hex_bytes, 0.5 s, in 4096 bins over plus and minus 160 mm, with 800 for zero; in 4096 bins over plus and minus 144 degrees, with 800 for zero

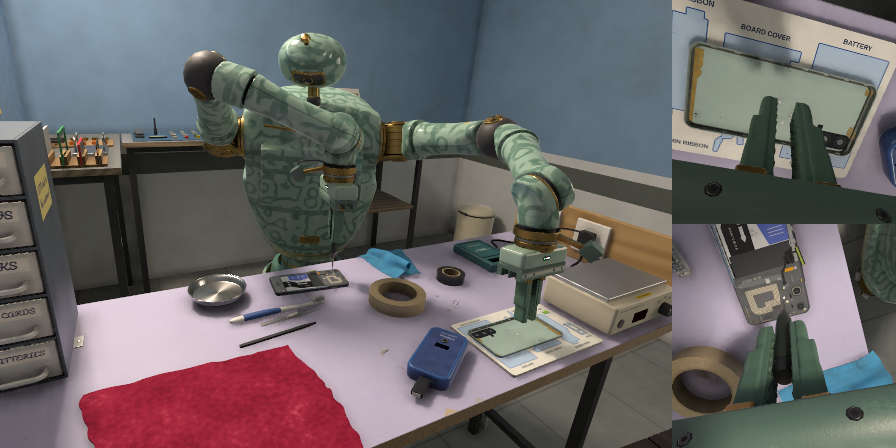R 14 318 809, -1 100 -1, -31 1 95, 11. L 344 366 604, 3 99 -12, -88 -3 -47, 12. Base. Camera 419, 2 34 94, 100 -5 0

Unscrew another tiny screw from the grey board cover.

8077F37FE7FD7FFB76FFF800800800800800800E3B800800800
